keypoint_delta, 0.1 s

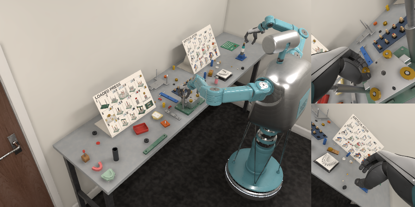R 741 1091 2046, 0 100 0, -75 0 66, 29, tips 15 25 124, 23 69 125, 7 69 125. L 204 1299 1620, 0 100 -1, 78 -1 -63, 18, tips 17 -31 124, 23 -64 125, 7 -65 125. Base. Camera 1388, 0 64 76, 100 0 0

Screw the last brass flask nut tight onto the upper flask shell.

R500500500497501503504501497t500501500i500500500m500500500 L500500501512500514489500487t500501500i500498500m500499500 B500500500
